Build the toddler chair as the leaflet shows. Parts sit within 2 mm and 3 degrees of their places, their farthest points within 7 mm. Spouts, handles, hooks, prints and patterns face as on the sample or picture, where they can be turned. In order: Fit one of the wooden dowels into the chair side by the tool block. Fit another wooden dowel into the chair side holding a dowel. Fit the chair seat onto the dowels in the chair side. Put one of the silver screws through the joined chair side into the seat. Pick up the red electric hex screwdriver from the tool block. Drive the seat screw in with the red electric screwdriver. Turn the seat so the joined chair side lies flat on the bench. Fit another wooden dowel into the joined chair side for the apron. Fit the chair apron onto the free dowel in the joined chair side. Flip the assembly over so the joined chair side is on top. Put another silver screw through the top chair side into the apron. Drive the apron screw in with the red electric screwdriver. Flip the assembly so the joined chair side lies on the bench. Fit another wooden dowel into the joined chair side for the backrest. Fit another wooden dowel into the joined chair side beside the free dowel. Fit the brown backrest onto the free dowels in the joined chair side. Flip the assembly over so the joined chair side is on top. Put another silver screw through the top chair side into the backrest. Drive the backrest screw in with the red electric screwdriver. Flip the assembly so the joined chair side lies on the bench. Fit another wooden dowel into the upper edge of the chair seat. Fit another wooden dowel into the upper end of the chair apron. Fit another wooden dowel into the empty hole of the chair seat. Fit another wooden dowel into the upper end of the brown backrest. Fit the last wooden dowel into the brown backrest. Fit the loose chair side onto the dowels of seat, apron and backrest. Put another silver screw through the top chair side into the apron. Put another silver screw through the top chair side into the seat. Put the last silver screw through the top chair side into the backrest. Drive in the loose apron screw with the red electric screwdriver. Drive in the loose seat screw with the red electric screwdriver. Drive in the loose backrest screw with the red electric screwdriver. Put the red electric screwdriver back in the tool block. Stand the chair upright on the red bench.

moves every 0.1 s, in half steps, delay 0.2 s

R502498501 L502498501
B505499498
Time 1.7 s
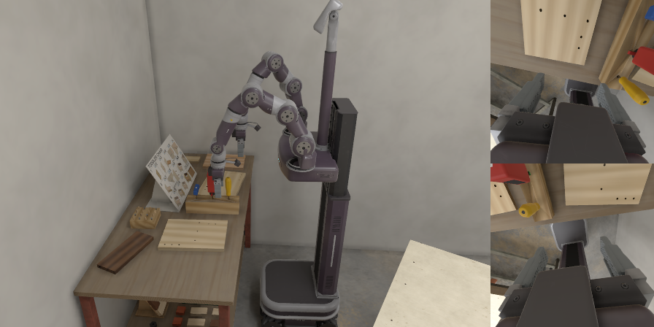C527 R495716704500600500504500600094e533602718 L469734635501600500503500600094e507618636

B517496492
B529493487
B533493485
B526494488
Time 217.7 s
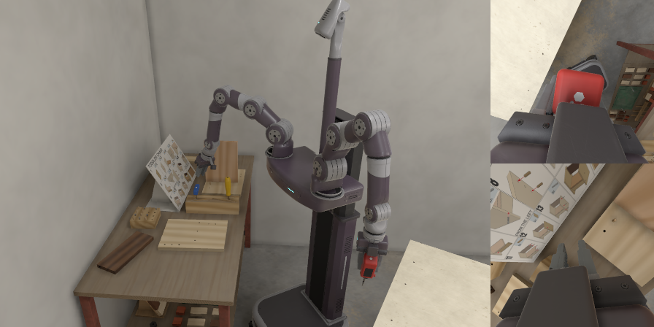C527 R437752710465592520571512569022e476636690 L605733504500600500403500524046e597609526

R532434416492482487500
R534434417494482487500
R536438421494480487500
R538440422496480485500
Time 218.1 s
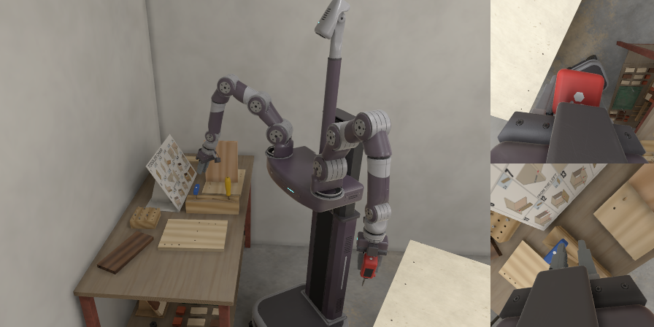C527 R443738691470595511561510579022e481620679 L605733504500600500403500524046e597609526

R540440421496478485500
R541440419497472483500
R540442421498462482500
R541444427499452483500
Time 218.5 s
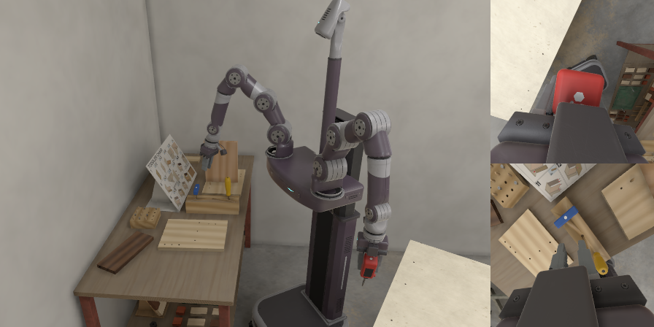C527 R452725675479598505548506587022e491607668 L605733504500600500403500524046e597609526

R547450433501444481500
R550454439502440482500
R551460448501444484500
R549466458500450486500
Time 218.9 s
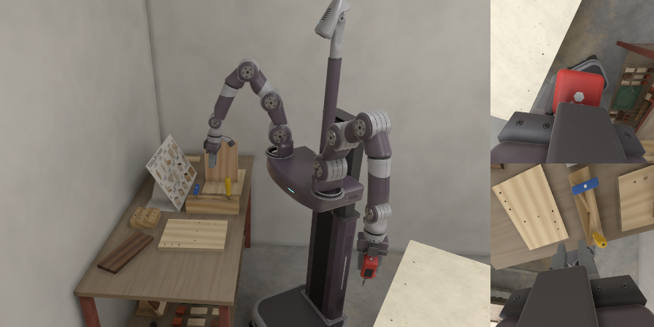C527 R462713659491600501513500599022e503598659 L605733504500600500403500524046e597609526

R538474472499462490500
R525484483498476492500
R513492492499488494500
hold
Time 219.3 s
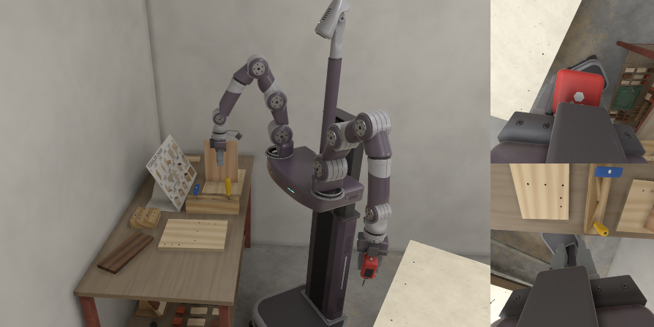C527 R472706651499600500480499598022e512593655 L605733504500600500403500524046e597609526

hold
hold
R499500502
hold
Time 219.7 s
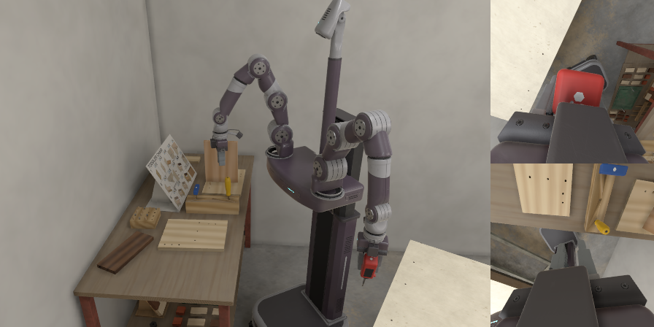C527 R472706651500600500477500597022e514593655 L605733504500600500403500524046e597609526

R498500503
hold
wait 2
B498497500
B495492500
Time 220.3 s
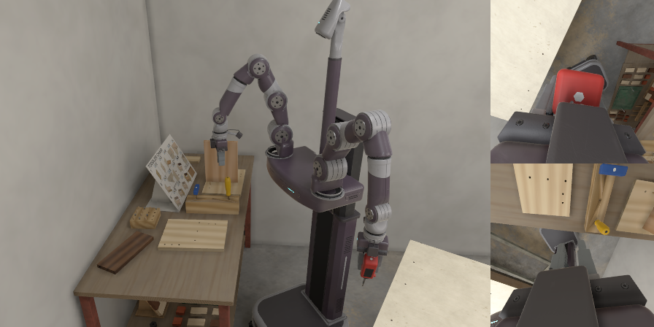C527 R472706651500600500477500597022e513593655 L605733504500600500403500524046e597609526

B491484500
B487477500
B483470500
B479464500
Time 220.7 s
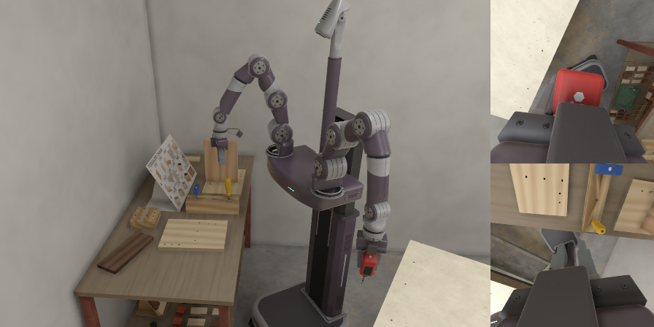C527 R473706655500600501477500597022e513593659 L606733509500600501403500524046e597609530

B476458501
B473454501
B471450500
B468446500
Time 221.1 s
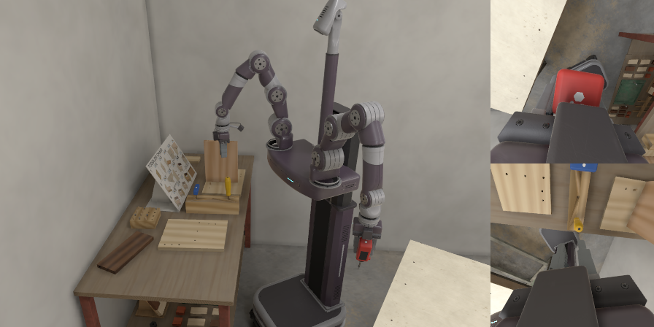C527 R474706675500600500477500597022e515593677 L607733529500600500403500524046e598609548

B467443501
B466441501
B465440500
B465440500
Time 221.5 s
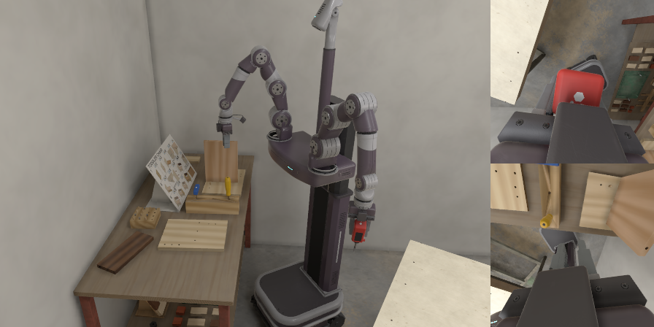C527 R476706699500600500477500597022e517593704 L610733553500600500403500524046e601609575

B466440501
B466442501
B468445500
B470448500
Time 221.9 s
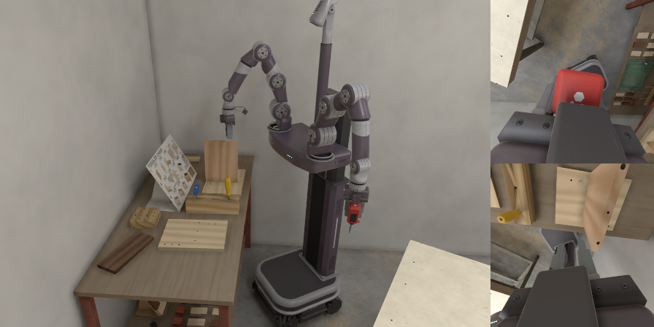C527 R479706734500600500477500597022e519593734 L613733588500600500403500523046e603609606

B472452501
B475457501
B478462500
B482468500
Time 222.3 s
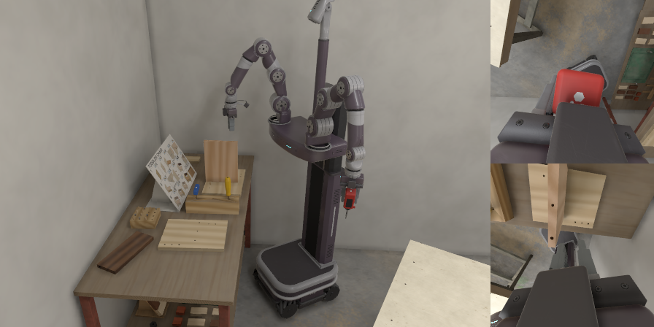C527 R481706757500600500477500597022e522593761 L615733611500600500403500523046e606609633

B485475500
B489482500
B493489500
hold
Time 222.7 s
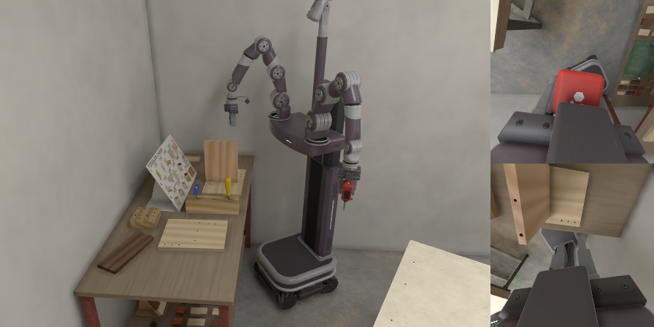C527 R482706775500600500477500597022e523593777 L616732629500600500403500523046e607609649

hold
hold
hold
hold
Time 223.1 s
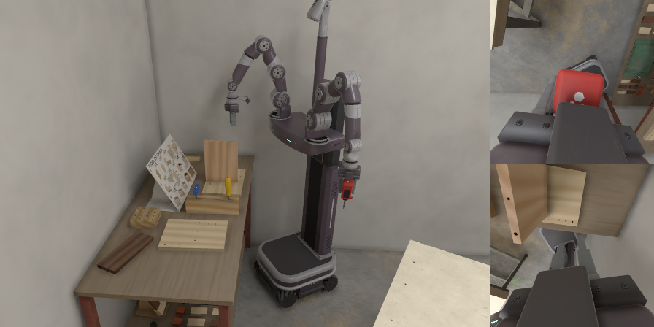C527 R482706776500600500477500597022e523593781 L616733631500600500403500523046e608609653

hold
R499504504 L501500503
R499516502e500516500 L499514502e499516502
R500532500e502534501 L499530502e499532502
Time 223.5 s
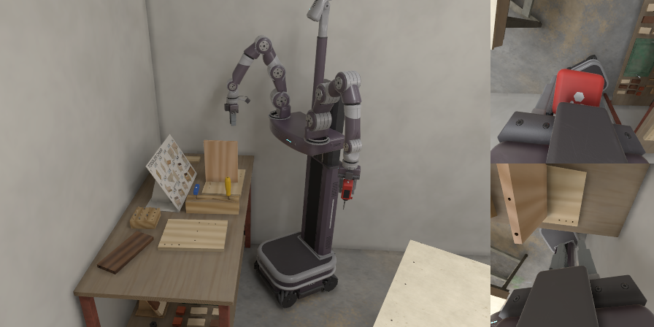C527 R482706776500600500477500597022e523593781 L616733631500600500403500523046e608609652

R500546500e498544499 L499542502e500542500
R499552502e491546499 L500548500e503548495
R501546503e496544499 L499542502e501544498
R501540503e500540500 L501538503e499540502
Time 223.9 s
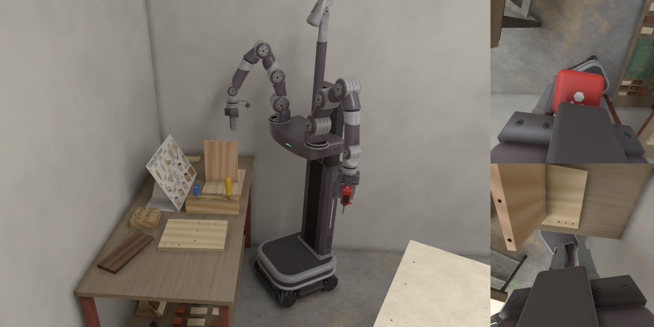C527 R482714776500600500477500597022e522599780 L616741631500600500403500523046e608616652

R501538503e502540501 L501534503e498538503
R501528503e511536502 L499524502e496530509
R499512502e512520501 L500508500e496516509
hold
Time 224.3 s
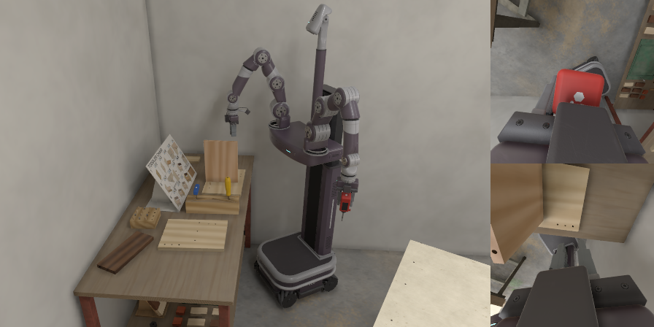C527 R482723776500600500477500597022e522609780 L616750631500600500403500523046e608626651

L501496503
hold
hold
R493504503499506502500
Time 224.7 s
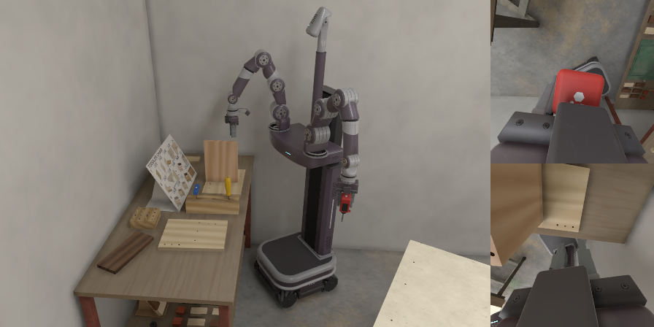C527 R482724776500600500477500597022e523611781 L616751631500600500403500523046e608627653

R485508504499516502500
R472516506498530503500
R461526508497542505500
R451532508496552507500
